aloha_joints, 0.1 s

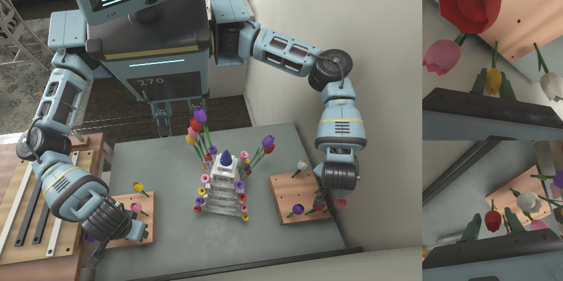R joints 98 20 -75 70 -108 94 67, 596 -130 163, -1 0 -100, -34 -94 0, 52. L joints 113 56 -108 73 77 -92 140, 509 538 155, -22 40 -89, -86 -50 -1, 27. Torso joints 432. Base. Camera 719 117 853, -53 3 -85, 12 99 -3
[1.972, 0.973, -1.888, 1.282, 1.336, -1.604, 2.442, 0.24, 1.702, 0.344, -1.309, 1.218, -1.877, 1.633, 1.177, 0.48, 0.432, 0.000, 0.000, 0.000]

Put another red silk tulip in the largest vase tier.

[1.971, 0.973, -1.888, 1.281, 1.337, -1.605, 2.441, 0.24, 1.694, 0.344, -1.312, 1.214, -1.882, 1.622, 1.174, 0.48, 0.432, 0.000, 0.000, 0.000]
